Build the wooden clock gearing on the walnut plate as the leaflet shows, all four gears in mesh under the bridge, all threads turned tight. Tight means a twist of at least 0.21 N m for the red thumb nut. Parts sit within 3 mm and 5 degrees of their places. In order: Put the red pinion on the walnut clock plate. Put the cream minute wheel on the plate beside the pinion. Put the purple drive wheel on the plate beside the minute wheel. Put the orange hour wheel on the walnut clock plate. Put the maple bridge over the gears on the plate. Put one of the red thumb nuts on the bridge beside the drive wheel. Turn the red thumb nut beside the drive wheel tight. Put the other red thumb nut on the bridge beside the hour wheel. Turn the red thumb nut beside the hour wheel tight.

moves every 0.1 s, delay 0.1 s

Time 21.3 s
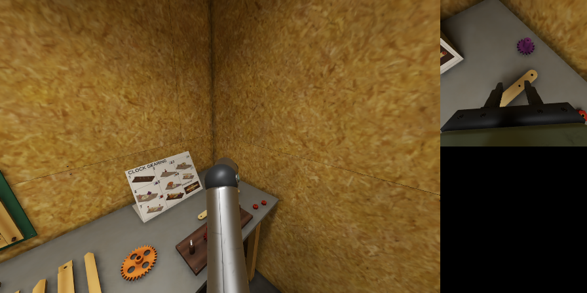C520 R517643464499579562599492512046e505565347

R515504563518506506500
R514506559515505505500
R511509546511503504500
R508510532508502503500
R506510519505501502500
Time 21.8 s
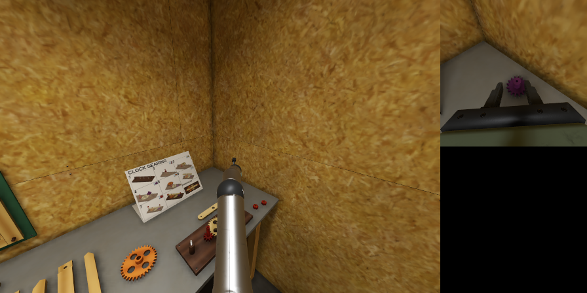C520 R524646493499561580600499502046e512589361

R502511510503501501500
hold
R500502501501500500500
hold
hold
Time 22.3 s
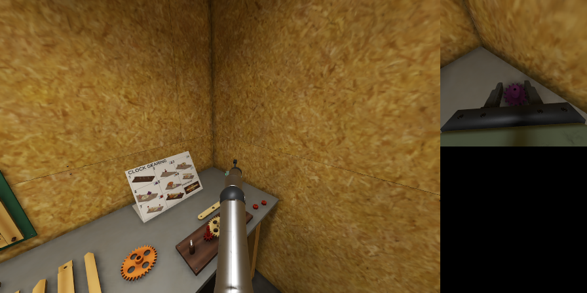C520 R525650498499557582600500501046e513593363

R500511502500491500500
R500520505500484500500
R503522507500489500500
R498519507500495500500
R498515505
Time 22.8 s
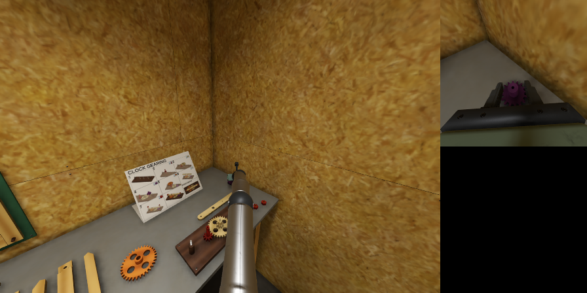C520 R525657500487558581599500516046e521605365

R500511504500499500460
R499504502501499500460
R499502500500500500468
hold
R500501500500500500500
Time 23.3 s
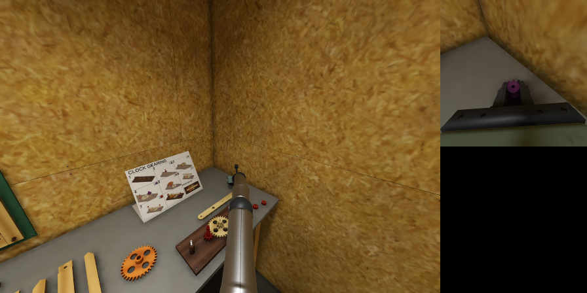C520 R524661501486558581598500517023e521609366

hold
hold
R500483500
R499464498500498500500
R498449490500496500500e508461489
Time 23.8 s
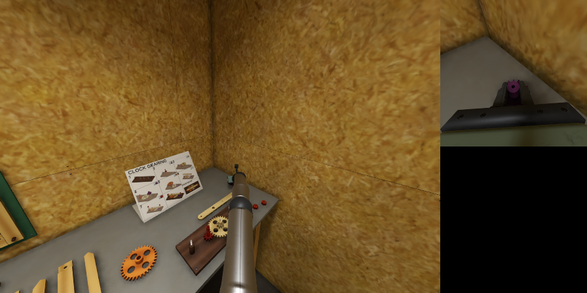C520 R524656501485557581598500518023e521604365

R499448480500494500500e513447482
R498456467500492500500e518438473
R495469456500491500500
R494482447499490500500
R493493440499489501500
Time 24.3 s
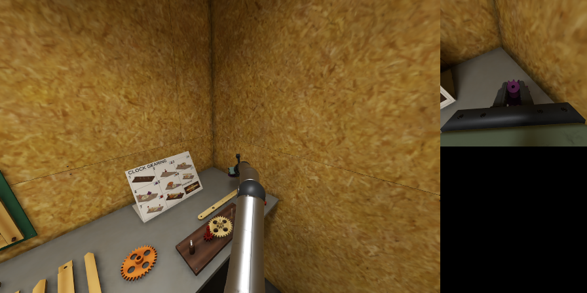C520 R523634484475557579595499530023e533573349

R492499438499488501500
R493500438500488500500
R493500438500488500500
R494500437499488501500e533484457
R494501437499488501500
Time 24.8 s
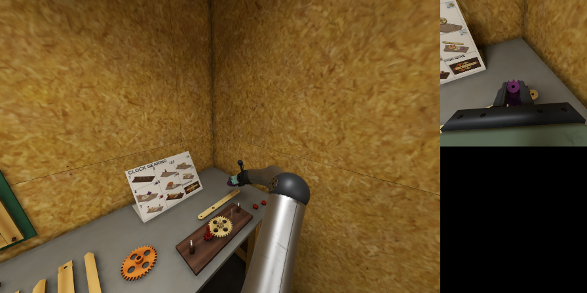C520 R519633450460557572587499550023e552558325

R495501438500489500500
R495502440500490500500
R495504443499491501500
R496509454499494501500
R498512467500496501500
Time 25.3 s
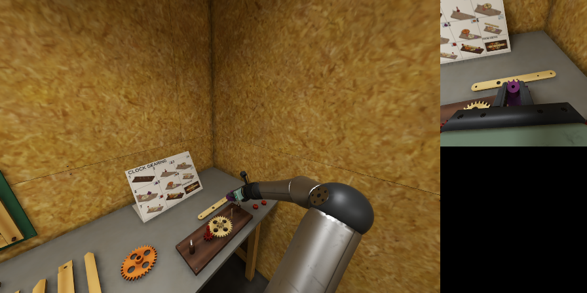C520 R516634417448558563577499564023e562552304

R499512482
R500511493499499500500
R500508499
hold
hold
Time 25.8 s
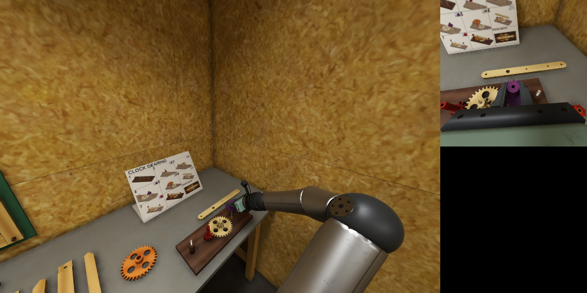C520 R515639410446558561575500566023e566555302

hold
R500503500
R501506500
R501508500
R500507500
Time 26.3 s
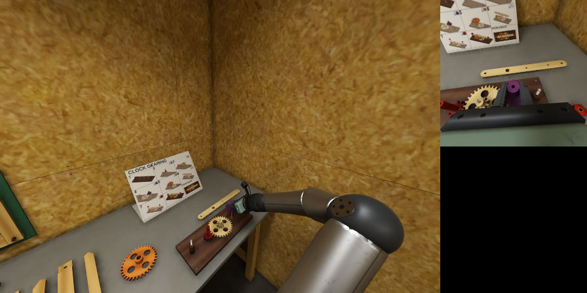C520 R516642410446558561575500566023e568556303

R500504500501500500500
hold
hold
hold
R500508500
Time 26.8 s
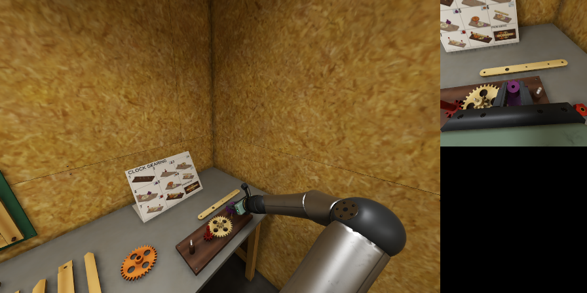C520 R516643410446557561575500566023e569558303

R500517500
R500521501
R500520500
R500517500
R500513500
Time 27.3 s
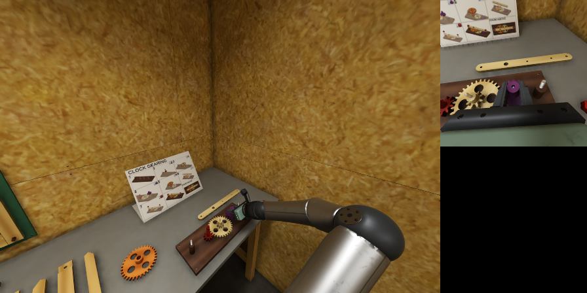C520 R515652410446557561575500566023e576567306

R500510500
R500508500
hold
R500501500
hold
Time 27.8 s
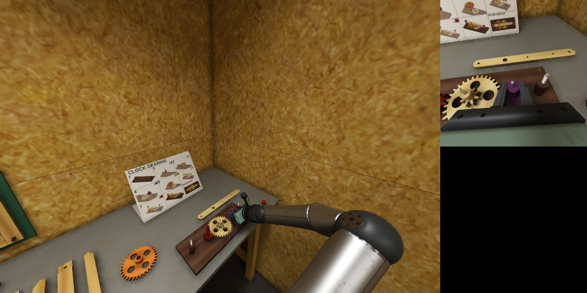C520 R515656410446557561575500566023e579570307

hold
R500500500500500500516
R500499500
hold
hold
hold
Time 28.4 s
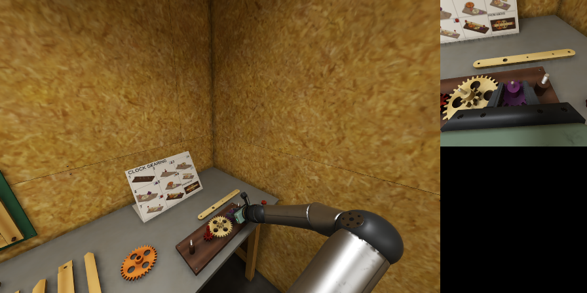C520 R515656410446557561575500566039e578570307

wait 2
R500481500
R497463499499499500512e474464489
R482462490499498496500
R467472482498497492500
R454486475497495488500
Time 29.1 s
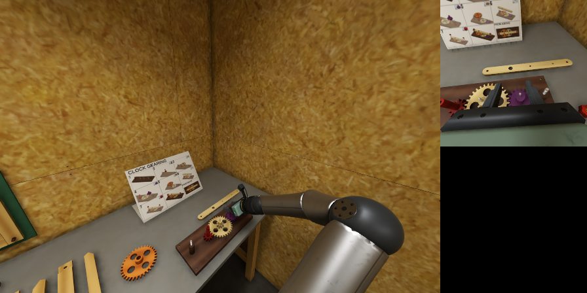C520 R508641406448561559573496568051e563552302

R446499471496493486500
R445507469495491484500
R447508469494490483500
R454506473494491485500e432478496
R464504478495492488500e449488494
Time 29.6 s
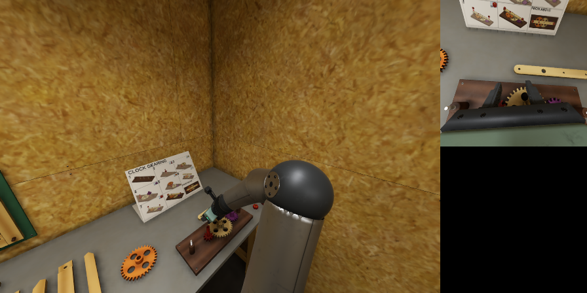C520 R480643390460580545558484580051e527535301

R469505480495492489500e457493495
R466504480495491489500e463495496
R465504479494491488500e470497498
R465504479494491488500
R460505476493490488500
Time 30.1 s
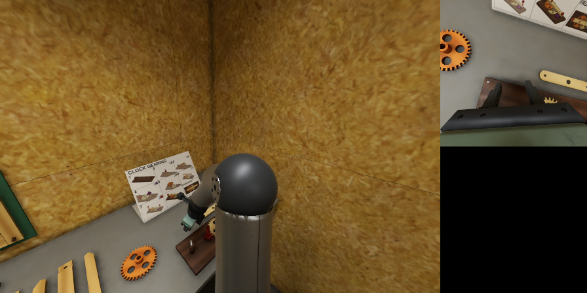C520 R461645379472591531540482590051e508533299

R452506471491488486500
R447507468490486485500
R445506468490486486500
R447506468491488489500
R448508469491489491500e472515524
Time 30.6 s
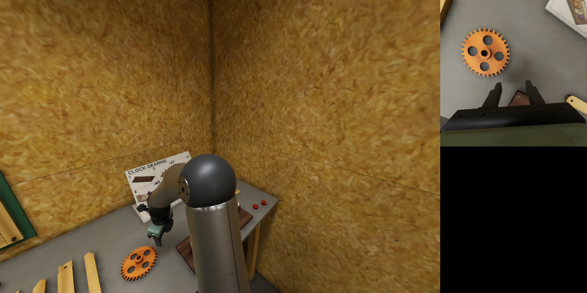C520 R433648362492599510513492599051e493537307

R456510474493491493500e475516523
R466512481495494495500
R478512487497496497500
R489511494498498499500
R497508498
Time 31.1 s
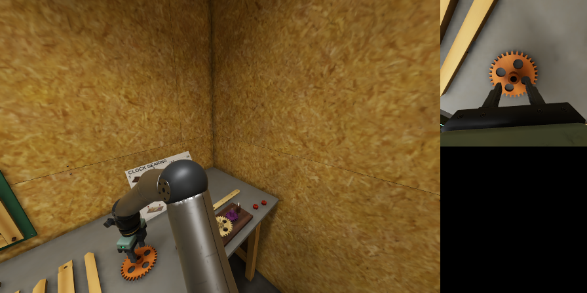C520 R417654353500600500502500600051e482544316

R499503499
hold
hold
R500501501
R500507502500502500500
R500514503500504500500
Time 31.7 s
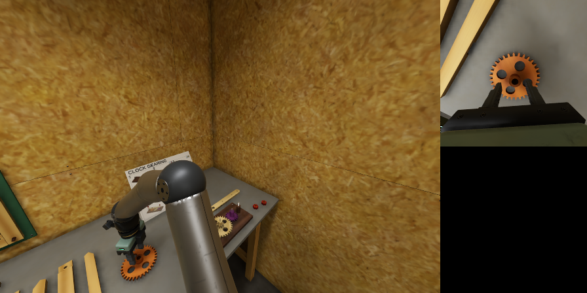C520 R417656353500600500503500600051e481545317

R500517502
R500515501
R500511500
R500507500
R500503500
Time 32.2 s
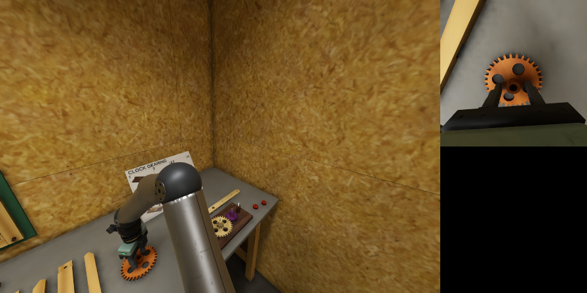C520 R417663354500600500506500600051e478547320

hold
R500500500500500500460
R501500500500500500460
R501500500500500500460
R500500500500501500473
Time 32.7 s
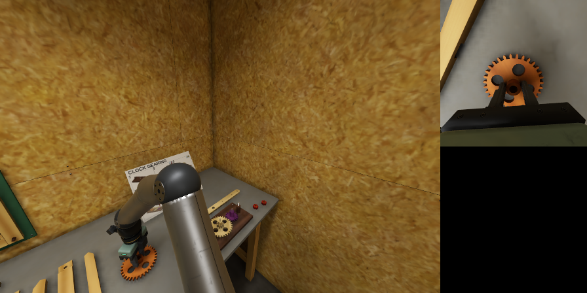C520 R417664354500600500506500600027e478547320

hold
hold
hold
R501482500499499500500
R503463501
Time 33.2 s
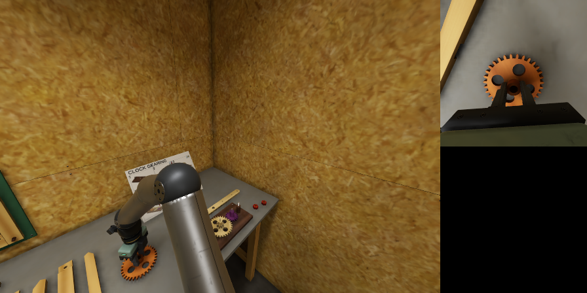C520 R417661353500600499506501600027e479546318

R510450503499500500500e522483483
R518447506498499500500e526483482
R531454511497499500500
R542465515497499500500
R551479519497499500500
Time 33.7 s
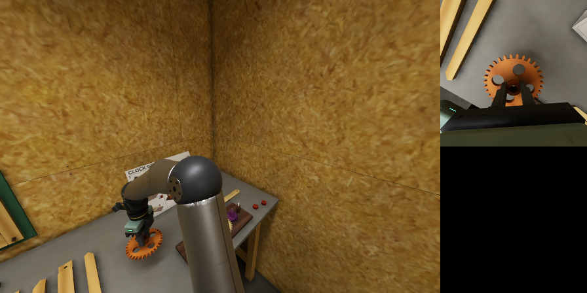C520 R430636358499600496504504600027e493537308

R556492520496499499500
R557498520496499499500
R557500521497499500500
R557500520497499500500
R557501521497499499500e517501504
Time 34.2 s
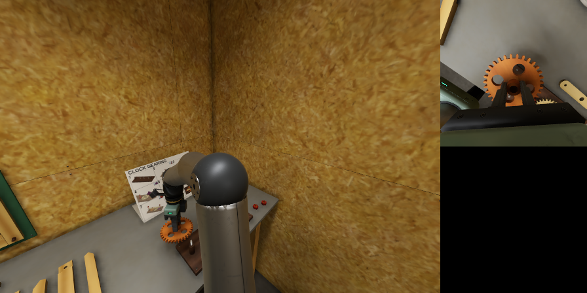C520 R462634369499599490502510599027e502535305

R555502520498499499500e517502507
R551505518498499500500
R540508515
R527511510
R514512505
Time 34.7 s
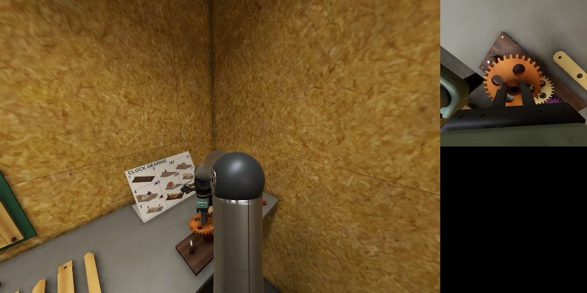C520 R486637378500599487501513599027e510537310

R505511502
hold
R500501500
R500500500
R500500500499500500500
hold
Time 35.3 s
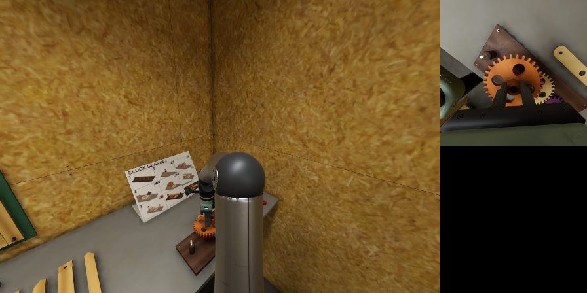C520 R487640379500599487501513599027e510537311

hold
R500504500
R500507500
R500506499
R500502497
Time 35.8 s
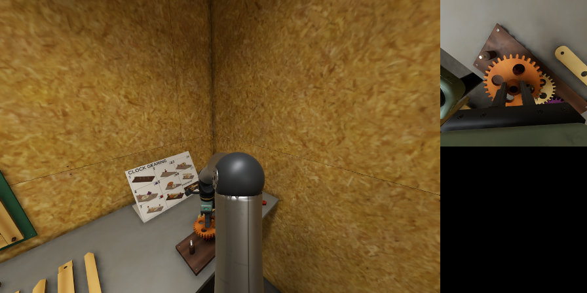C520 R487642379500599486501514599027e510538312

R500502496
R500502496501500500500
R500501498504500500500
R500501498507500500500
R500503498508500500500
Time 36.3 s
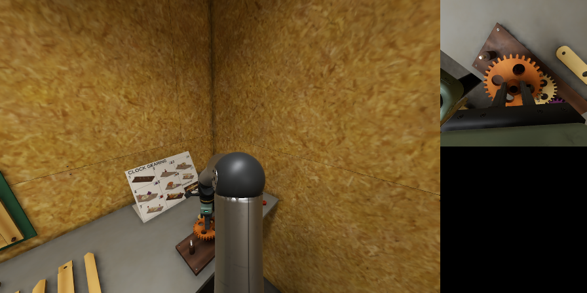C520 R487643377500600491501509600027e509536309

R500505499508500500500
R500504501
R500502503501500500500
R499501502
R498501499
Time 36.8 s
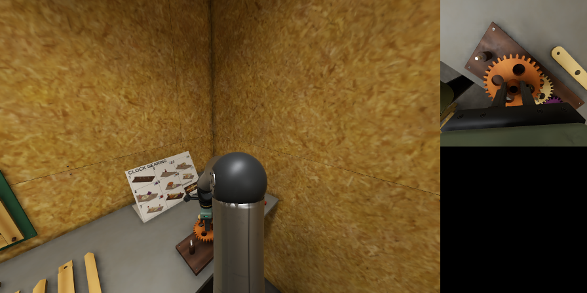C520 R487645378500600500501500600027e509535306

R500500499
R503501500
R502502500
R499502500
hold
